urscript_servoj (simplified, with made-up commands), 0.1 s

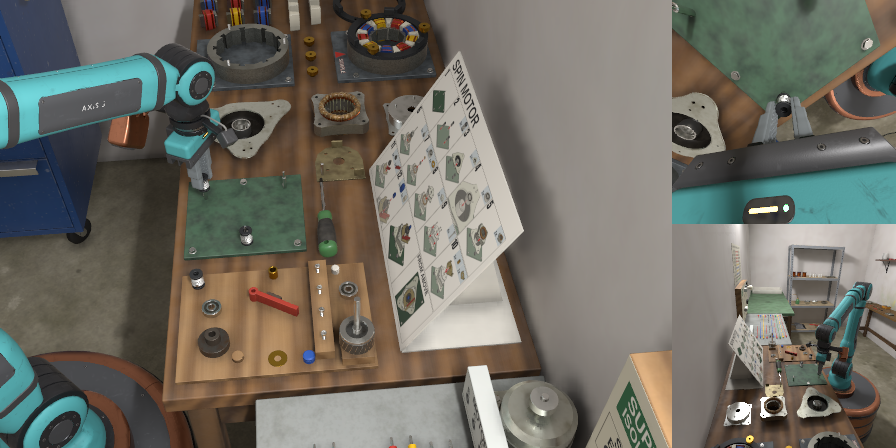R joints -24 -13 123 0 70 -106, 464 177 863, 0 0 -100, -76 -64 0, 20. Camera 233 -841 1801, 30 62 -73, 89 -46 -1
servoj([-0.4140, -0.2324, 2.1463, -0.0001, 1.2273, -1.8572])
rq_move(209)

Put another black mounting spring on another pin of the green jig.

servoj([-0.4133, -0.2297, 2.1551, -0.0001, 1.2158, -1.8579])
rq_move(223)
